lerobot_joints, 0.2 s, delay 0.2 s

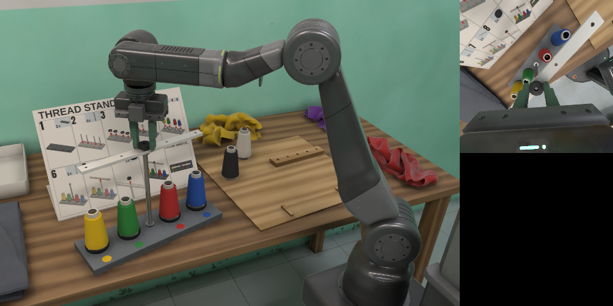R joints -55 36 54 0 90 87, 439 432 263, 0 0 -100, -53 -85 0, 29. Torso joints 357. Base. Camera -488 649 777, 78 -37 -50, -41 -91 3
{"j1.pos": -55.3, "j2.pos": 35.5, "j3.pos": 54.3, "j4.pos": -0.1, "j5.pos": 90.3, "j6.pos": 87.1, "grip.pos": 26, "t1.pos": 356.5, "forward.pos": 0.0, "left.pos": 0.0, "turn_left.pos": 0.0}

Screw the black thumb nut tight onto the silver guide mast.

{"j1.pos": -55.2, "j2.pos": 35.7, "j3.pos": 54.0, "j4.pos": -0.1, "j5.pos": 90.6, "j6.pos": 98.8, "grip.pos": 0, "t1.pos": 356.6, "forward.pos": 0.0, "left.pos": 0.0, "turn_left.pos": 0.0}
